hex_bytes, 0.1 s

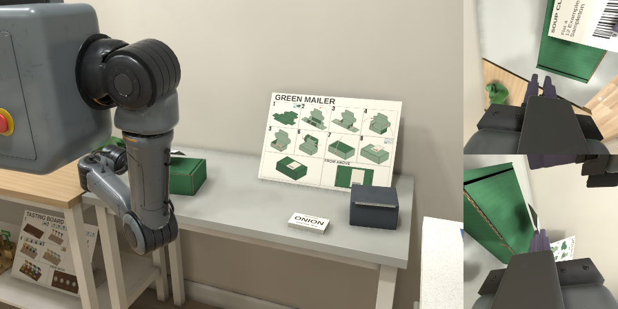R -234 477 1248, 44 23 86, 7 -97 23, 0. L -323 474 1354, 7 95 30, -24 31 -92, 14. Base. Camera 616, -1 37 93, 100 3 0

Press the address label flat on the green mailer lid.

80B7F97F480C7ED7F1FFF800800800800800800DA5800800800
